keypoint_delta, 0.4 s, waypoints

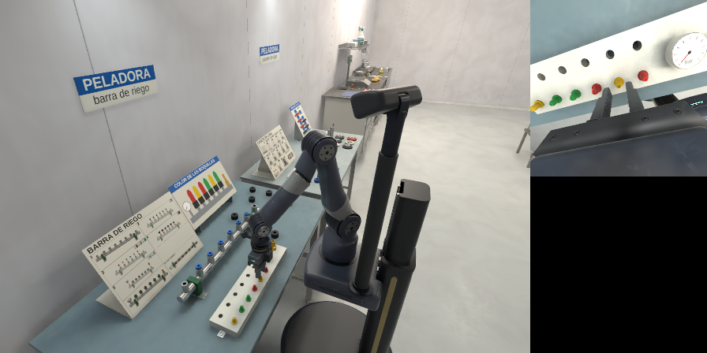R -26 850 811, -1 100 -1, 43 1 90, 28. Base. Camera 925, 0 47 88, 100 1 0

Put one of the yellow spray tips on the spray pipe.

R500524500501499500501499500
